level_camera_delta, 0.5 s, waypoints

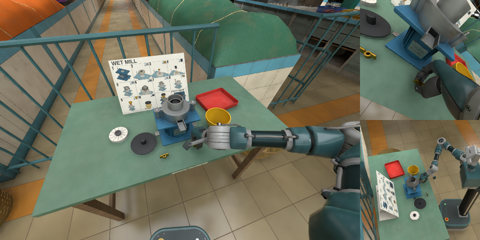R 77 541 335, 0 100 -1, -30 1 95, 7, tips 15 34 124, 24 55 125, 6 58 125, -10 43 56, -22 41 51. Base. Head -3 47. Camera 570, 0 74 67, 100 0 0

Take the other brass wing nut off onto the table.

R500515499500500500493t499506498i500499500m500496498r500500500l500500500 B500500500 E500500
